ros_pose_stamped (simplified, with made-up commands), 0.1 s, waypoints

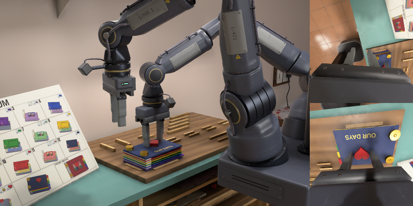R 417 204 79, 0 0 -100, -1 100 0, 48. L 305 430 220, 1 0 -100, 95 -32 1, 34. Base. Camera -524 1078 519, 71 -67 -24, -69 -73 -2
right_pose: {position: {x: 0.4174, y: 0.2039, z: 0.0789}, orientation: {x: -0.004, y: 1.000, z: 0.000, w: 0.001}}
right_gripper: {position: 0.0485}
left_pose: {position: {x: 0.3049, y: 0.4305, z: 0.2204}, orientation: {x: 0.813, y: 0.583, z: 0.002, w: 0.003}}
left_gripper: {position: 0.0344}
base: {forward: 0.0000, left: 0.0000, turn_left: 0.000}

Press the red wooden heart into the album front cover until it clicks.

right_pose: {position: {x: 0.4159, y: 0.2053, z: 0.0909}, orientation: {x: -0.004, y: 1.000, z: 0.000, w: 0.000}}
left_pose: {position: {x: 0.3042, y: 0.4306, z: 0.2203}, orientation: {x: 0.814, y: 0.581, z: 0.002, w: 0.001}}
base: {forward: 0.0001, left: 0.0000, turn_left: 0.000}
